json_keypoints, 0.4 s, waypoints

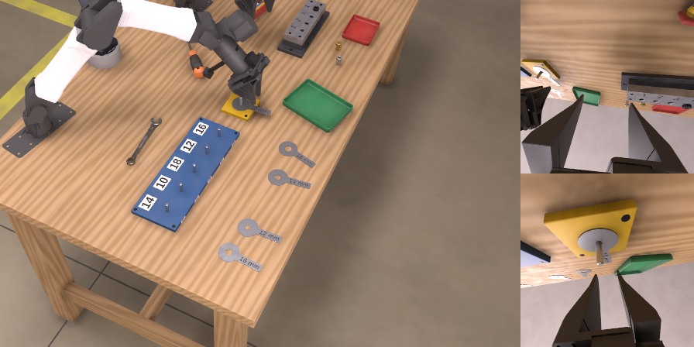R 465 91 55, 70 17 -70, -24 97 -1, 32. L 322 315 119, 58 -12 -81, 11 99 -6, 75. Camera 1084 -881 1238, -31 52 -80, 82 57 5
{"right": {"points": [381.2, 70.3, 138.6, 471.2, 65.4, 55.3, 458.8, 115.7, 54.9]}, "left": {"points": [252.0, 328.7, 215.5, 327.2, 361.9, 116.0, 316.4, 267.7, 121.8]}}

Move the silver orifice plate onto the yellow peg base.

{"right": {"points": [346.6, 46.5, 182.1, 437.3, 41.2, 99.6, 425.1, 91.6, 99.1]}, "left": {"points": [252.0, 328.7, 215.6, 327.2, 361.8, 116.1, 316.4, 267.6, 121.8]}}
